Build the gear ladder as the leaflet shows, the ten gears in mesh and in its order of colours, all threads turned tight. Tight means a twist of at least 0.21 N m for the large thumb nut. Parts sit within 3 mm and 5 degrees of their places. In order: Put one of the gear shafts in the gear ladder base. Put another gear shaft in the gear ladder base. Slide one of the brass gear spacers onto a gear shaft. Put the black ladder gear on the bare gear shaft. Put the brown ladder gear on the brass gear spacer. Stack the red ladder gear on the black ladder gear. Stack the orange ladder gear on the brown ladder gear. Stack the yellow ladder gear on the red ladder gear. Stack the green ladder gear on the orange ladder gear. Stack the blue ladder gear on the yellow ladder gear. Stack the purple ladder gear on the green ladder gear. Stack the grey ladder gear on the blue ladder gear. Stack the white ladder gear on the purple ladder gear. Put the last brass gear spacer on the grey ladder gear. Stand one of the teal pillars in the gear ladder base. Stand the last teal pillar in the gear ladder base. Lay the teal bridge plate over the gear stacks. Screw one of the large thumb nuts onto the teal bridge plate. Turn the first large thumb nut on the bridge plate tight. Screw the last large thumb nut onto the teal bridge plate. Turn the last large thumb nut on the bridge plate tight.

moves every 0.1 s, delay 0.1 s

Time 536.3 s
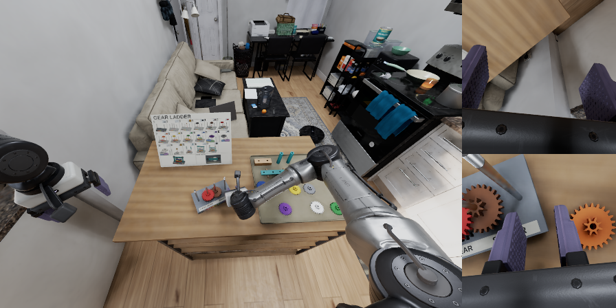C550 R509667339482571568597500526035e587604332 L410593293500600500423500436094e394558214 E460550

R531509509500503500500
R519506505500502500500
R508503503
hold
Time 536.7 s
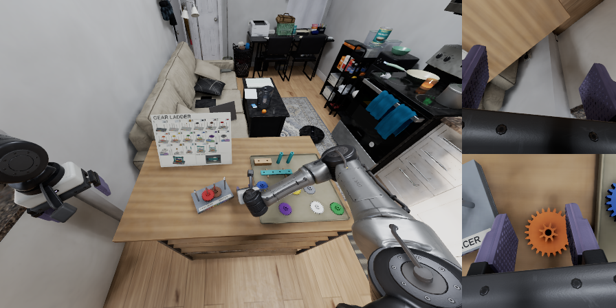C550 R521671342484571569597500522050e598602329 L410593293500600500423500436094e394558214 E460550

R500500500
hold
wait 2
R500505501500500500481
R501510502e496501501
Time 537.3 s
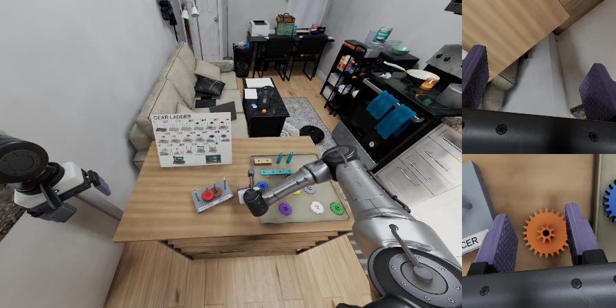C550 R521671342484571569597500522050e599601329 L410593293500600500423500436094e394558214 E460550

R501513502
R501513502
R501512500500501500500
R500508500
